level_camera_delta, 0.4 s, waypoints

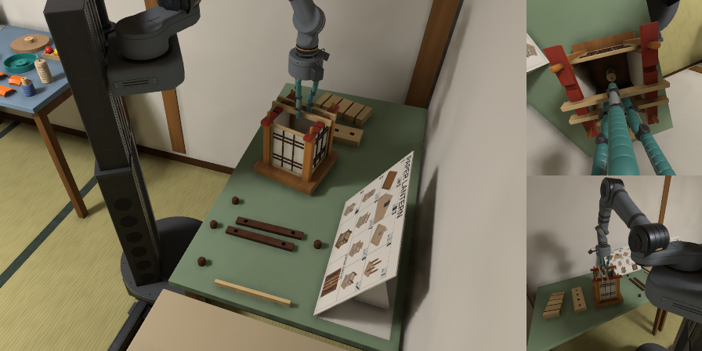R 126 765 1109, 0 100 0, -100 0 3, 28. Base. Camera 999, 0 69 73, 100 0 0

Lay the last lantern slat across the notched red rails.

R499483499500500500500
